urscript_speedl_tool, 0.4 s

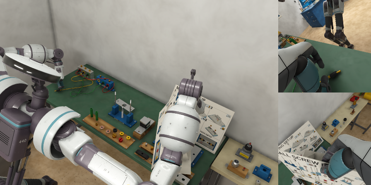R 275 866 960, -35 75 56, 86 50 -12, 0, tips 20 49 153, 29 65 153, 5 66 154. L -539 1310 1628, 1 100 0, -36 0 93, 13, tips 24 -34 133, 26 -82 135, 9 -54 93. Base. Camera 2150, 4 63 77, 100 -6 0

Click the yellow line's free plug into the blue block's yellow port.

speedl(in_tool([0.000, 0.000, 0.000, 0.00, 0.00, 0.00]), a=5) # right
rq_move(255) # right
set_thumb([0.000, 0.000, 0.000]) # right
set_index([0.000, 0.000, 0.000]) # right
set_middle([0.000, 0.000, 0.000]) # right
speedl(in_tool([0.002, 0.001, 0.012, 0.00, 0.00, 0.00]), a=5) # left
rq_move(226) # left
set_thumb([0.000, 0.000, 0.000]) # left
set_index([0.000, 0.000, 0.000]) # left
set_middle([0.000, 0.000, 0.000]) # left
set_base([0.000, 0.000, 0.000])
